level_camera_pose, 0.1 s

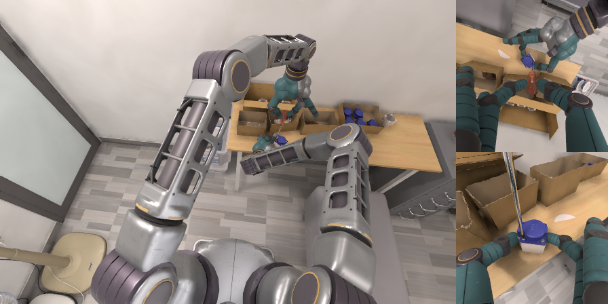R 295 1130 728, 56 50 66, 77 -1 -64, 58, tips 0 -44 223, 37 136 228, 0 42 225, -37 125 232. L 274 873 733, 3 100 -2, -98 3 -19, 19, tips 0 25 231, 37 -143 224, 0 -22 234, -37 -124 232. Camera 1166, 0 86 51, 100 0 0
R574782432556550566577499436058t500500500i500500500m500500500r500500500 L568718433503600498402503481019t500500500i500500500m500500500r500500500

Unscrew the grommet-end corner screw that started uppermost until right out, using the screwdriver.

R574783432557550566577498436043t500515495i500505496m500474490 L569720433503600499420502440004t500483494i500499500m500526489
